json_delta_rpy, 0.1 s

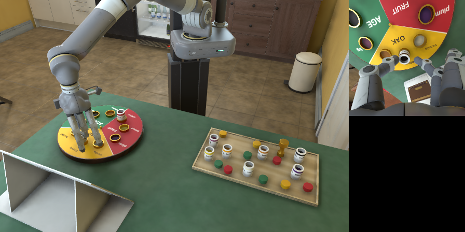R 492 -540 93, 1 0 -100, 93 37 1, 38, tips 0 -32 176, 30 108 170, 0 29 178, -30 98 175. Base. Camera 1351 -338 769, -78 14 -60, 18 98 -1

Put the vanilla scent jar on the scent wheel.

{"arm": {"position": {"x": 8.4, "y": 20.5, "z": 3.2}, "grip": 0.30, "index": {"index_x": 0.0, "index_y": 7.0, "index_z": -5.7}, "ring": {"ring_x": 0.0, "ring_y": 3.1, "ring_z": -2.4}}}
